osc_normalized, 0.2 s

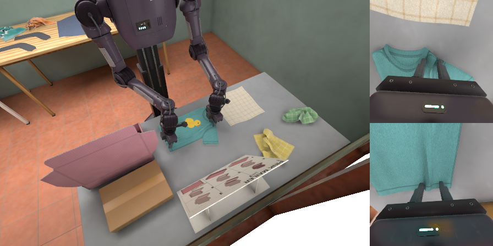R 459 -120 15, 0 -16 -99, 100 0 0, 40. L 457 180 14, 0 0 -100, 100 0 0, 30. Base. Camera 925 -208 885, -52 22 -83, 45 89 -4

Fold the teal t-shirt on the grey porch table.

[-0.019, -0.003, 0.000, 0.000, 0.001, 0.000, 0.44, -0.019, -0.002, 0.000, 0.000, 0.000, 0.000, 0.51, 0.000, 0.000, 0.000]
